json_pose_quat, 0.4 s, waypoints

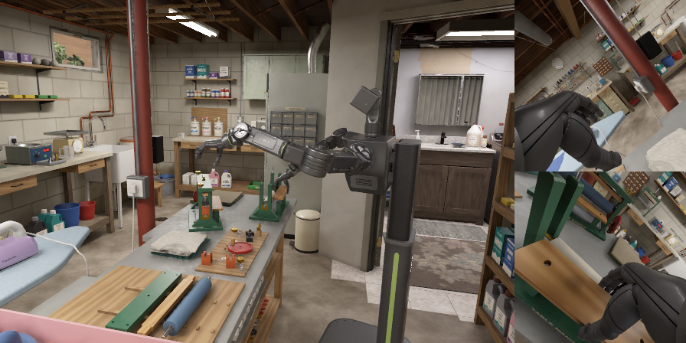R 580 -218 128, -1 -1 -100, 96 27 -1, 55, tips 13 3 105, 17 71 106, 3 71 105, -10 71 102, -23 68 92. L 581 511 421, 43 3 -90, -88 -19 -43, 56, tips 13 -5 104, 18 -74 105, 3 -74 105, -10 -75 102, -23 -74 92. Base. Camera -245 1649 667, 46 -87 -20, -88 -47 2
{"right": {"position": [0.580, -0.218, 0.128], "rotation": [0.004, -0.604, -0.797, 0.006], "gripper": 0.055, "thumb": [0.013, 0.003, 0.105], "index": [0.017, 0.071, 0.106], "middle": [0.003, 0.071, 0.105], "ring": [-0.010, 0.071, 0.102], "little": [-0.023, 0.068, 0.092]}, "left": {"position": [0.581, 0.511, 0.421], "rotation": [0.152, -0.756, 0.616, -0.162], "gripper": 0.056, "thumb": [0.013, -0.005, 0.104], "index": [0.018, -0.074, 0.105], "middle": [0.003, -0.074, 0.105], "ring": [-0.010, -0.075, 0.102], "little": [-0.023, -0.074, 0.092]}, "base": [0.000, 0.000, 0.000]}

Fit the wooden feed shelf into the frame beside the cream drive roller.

{"right": {"position": [0.580, -0.217, 0.119], "rotation": [0.012, -0.608, -0.794, -0.010], "gripper": 0.041, "thumb": [0.012, 0.021, 0.104], "index": [0.017, 0.060, 0.105], "middle": [0.003, 0.066, 0.104], "ring": [-0.010, 0.069, 0.102]}, "left": {"position": [0.580, 0.511, 0.422], "thumb": [0.013, -0.005, 0.105], "middle": [0.004, -0.074, 0.105]}}
